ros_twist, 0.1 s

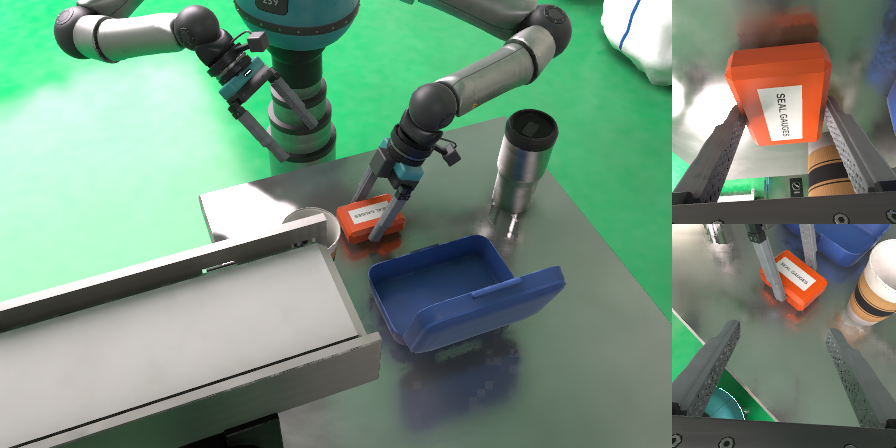R 286 147 129, 6 75 -66, 100 -9 0, 80. L 317 291 31, 30 -30 -91, 71 71 1, 70. Camera 1006 556 883, -59 -27 -76, -42 91 0

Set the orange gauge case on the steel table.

right_twist: {linear: {x: 0.000, y: 0.000, z: 0.000}, angular: {x: 0.00, y: 0.00, z: 0.00}}
right_gripper: {position: 0.080}
left_twist: {linear: {x: 0.005, y: 0.008, z: -0.045}, angular: {x: 0.00, y: 0.00, z: 0.00}}
left_gripper: {position: 0.066}
